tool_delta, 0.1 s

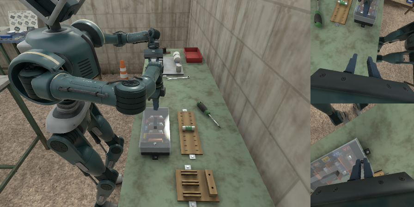R -7 547 692, 0 100 0, 26 0 96, 9. L -19 470 941, -1 82 -57, -100 0 3, 30. Camera 623, -1 61 80, 100 2 0

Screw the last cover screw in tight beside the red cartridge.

R499499500500500559491 L500500500
